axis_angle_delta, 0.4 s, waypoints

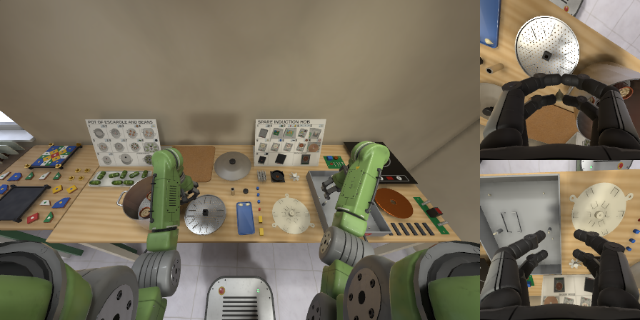R 455 -412 202, 0 0 -100, 0 100 0, 43, tips 18 -30 146, 18 30 146, -18 30 146, -18 -30 146. L 445 231 180, -1 -2 -100, -43 90 -1, 0, tips 19 8 130, 18 -5 130, -18 -13 131, -18 12 131. Base. Head 0 49. Camera 110 -1 831, 65 0 -76, 0 -100 0

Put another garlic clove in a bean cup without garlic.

right position: 0.0 0.0 0.0; rotation: -0.89 -0.45 -0.02 0.1; gripper: 4.4; thumb: 0.0 0.0 0.0; index: 0.0 0.1 0.0; middle: 0.0 0.1 0.0; ring: 0.0 0.0 0.0
left position: 0.0 10.0 0.0; rotation: -0.01 0.03 1.00 37.2; thumb: 0.0 -0.2 -0.1; index: 0.0 0.3 -0.2; middle: 0.0 0.4 -0.3; ring: 0.0 -0.4 -0.2
base: 0.0 -0.1 0.0
head: -0.2 0.0
